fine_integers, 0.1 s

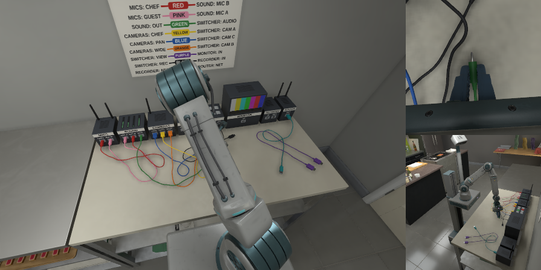R 536 -53 16, 30 -30 -91, -69 -72 0, 10. Base. Camera 1 135 738, 66 -13 -74, -20 -98 0
53628,-5329,1558,27060,-10860,5986,1020,0,0,0

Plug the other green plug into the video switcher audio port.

53614,-5415,2848,27051,-10876,5998,36,-6,0,0
